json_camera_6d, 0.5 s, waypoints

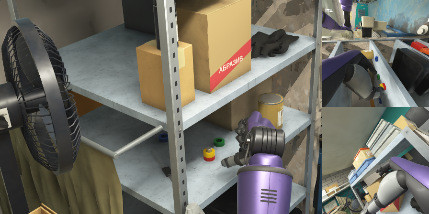R 468 -356 1548, -69 41 -60, -69 -62 37, 168, tips 26 -18 216, 37 182 218, 7 183 219, -22 184 213, -49 181 180. L 247 159 1699, -50 33 80, -70 39 -60, 39, tips 26 -36 218, 27 -127 220, 11 -76 130, -17 -70 115, -37 -69 104. Camera 1040, -8 -88 -47
{"right": {"position": [0.468, -0.356, 1.548], "rotation": [0.222, -0.664, -0.714, -0.690, -0.625, 0.366], "gripper": 0.168, "thumb": [0.026, -0.018, 0.216], "index": [0.037, 0.182, 0.218], "middle": [0.007, 0.183, 0.219], "ring": [-0.022, 0.184, 0.213], "little": [-0.049, 0.181, 0.180]}, "left": {"position": [0.247, 0.159, 1.699], "rotation": [0.508, 0.860, -0.039, -0.699, 0.386, -0.603], "gripper": 0.039, "thumb": [0.026, -0.036, 0.218], "index": [0.027, -0.127, 0.220], "middle": [0.011, -0.076, 0.130], "ring": [-0.017, -0.070, 0.115], "little": [-0.037, -0.069, 0.104]}}

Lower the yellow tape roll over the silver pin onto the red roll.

{"right": {"position": [0.468, -0.355, 1.548], "rotation": [0.222, -0.664, -0.714, -0.688, -0.625, 0.368], "gripper": 0.168, "thumb": [0.026, -0.018, 0.216], "index": [0.037, 0.182, 0.218], "middle": [0.007, 0.183, 0.219], "ring": [-0.022, 0.184, 0.213], "little": [-0.049, 0.181, 0.180]}, "left": {"position": [0.248, 0.160, 1.697], "rotation": [0.521, 0.852, -0.048, -0.694, 0.390, -0.605], "gripper": 0.039, "thumb": [0.026, -0.036, 0.218], "index": [0.026, -0.127, 0.220], "middle": [0.010, -0.076, 0.130], "ring": [-0.017, -0.070, 0.115], "little": [-0.037, -0.069, 0.104]}}
